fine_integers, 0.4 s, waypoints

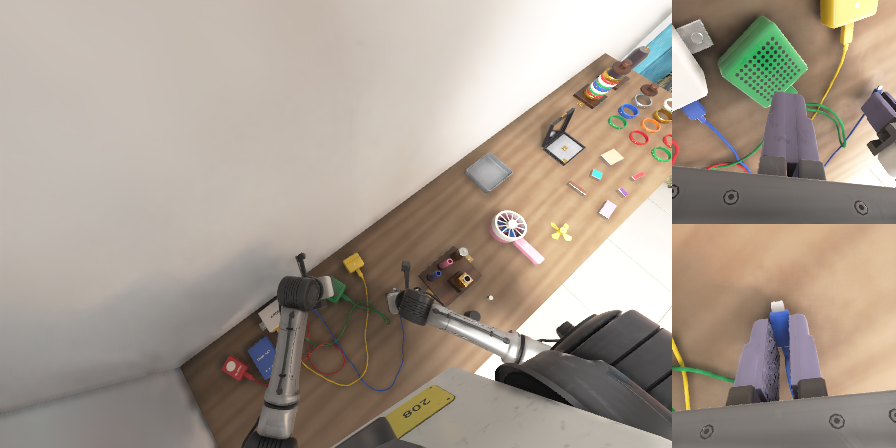R 194 -240 29, 23 -8 -97, -32 -95 0, 12. L 315 -53 110, 0 -40 -92, -30 -88 38, 0. Base. Head -29 69. Camera 209 -27 896, 32 -17 -93, -48 -88 0
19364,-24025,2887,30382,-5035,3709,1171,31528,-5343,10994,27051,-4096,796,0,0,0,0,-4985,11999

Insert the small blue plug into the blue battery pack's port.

15375,-22348,7162,30384,-5046,3706,0,31519,-5349,10993,27144,-4035,953,0,-4,-2,-1,-4961,11999
